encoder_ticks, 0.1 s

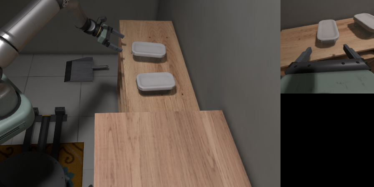R joints -13 68 14 77 -99 65 -41, 733 78 757, 60 -66 -45, -74 -67 0, 110. Torso joints 469. Base. Camera -122 -788 1662, 54 43 -73, 69 -72 8
1900,2825,2208,2930,918,2792,1583,110,469,0,0,2048

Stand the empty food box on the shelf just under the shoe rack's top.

1901,2836,2204,2919,916,2786,1584,110,469,0,0,2048
